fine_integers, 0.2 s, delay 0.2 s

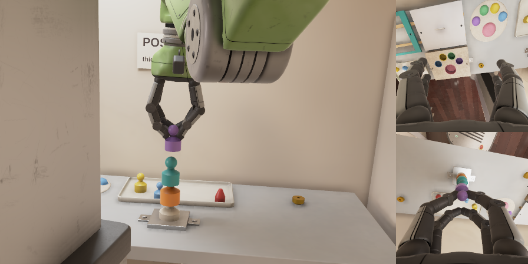R 419 -6 951, 0 4 -100, -34 94 3, 9, tips 18 -11 146, 18 14 146, -18 3 143, -18 -7 144. L 386 344 987, 0 0 -100, 0 -100 0, 126, tips 18 74 147, 18 -74 147, -18 -74 147, -18 74 147. Base. Camera -271 -229 1115, 94 24 -23, 26 -97 4
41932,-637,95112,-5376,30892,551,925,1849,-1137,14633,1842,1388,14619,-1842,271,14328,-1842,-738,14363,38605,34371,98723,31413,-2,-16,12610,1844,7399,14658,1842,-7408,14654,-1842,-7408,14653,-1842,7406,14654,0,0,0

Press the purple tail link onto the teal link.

41507,-600,94646,-5387,30971,548,0,1850,993,13547,1842,-1731,12940,-1842,-2001,12946,-1842,1447,13083,38697,34377,98678,31414,-4,-25,12610,1844,7402,14656,1842,-7409,14653,-1842,-7409,14653,-1842,7409,14653,2,0,-2
